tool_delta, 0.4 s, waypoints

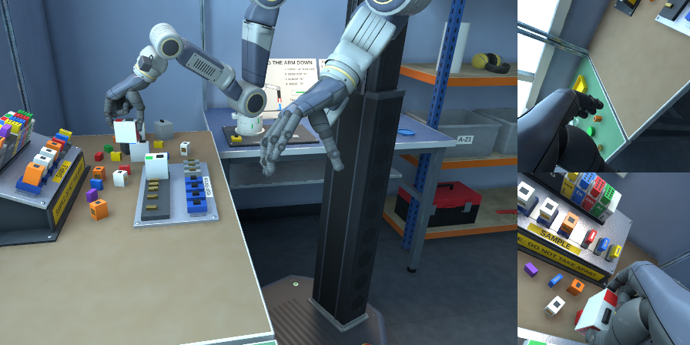R -330 299 950, 0 100 0, -100 0 -1, 30, tips 15 15 124, 14 77 125, 6 44 66, -10 41 59, -21 40 53. L 79 241 577, 8 92 -38, 98 0 19, 96, tips 15 12 123, 21 -106 124, 4 -106 125, -13 -107 122, -28 -104 102. Base. Camera 1244, 1 40 91, 100 -3 0

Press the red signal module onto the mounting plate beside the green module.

R560424502501500480485t503537489i506463487m500501497r500501498l500501498 L500500500500501500500 B500500500
